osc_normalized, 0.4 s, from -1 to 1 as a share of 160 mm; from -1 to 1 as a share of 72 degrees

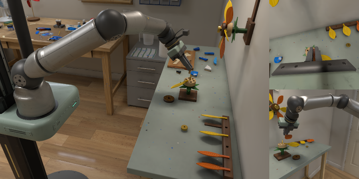R 629 366 177, 66 -11 -75, -17 -99 0, 7. Camera 638 -639 658, -23 82 -53, 97 26 -1

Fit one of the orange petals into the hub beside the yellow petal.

[-0.059, 0.111, -0.221, 0.000, 0.001, -0.006, 1.00]
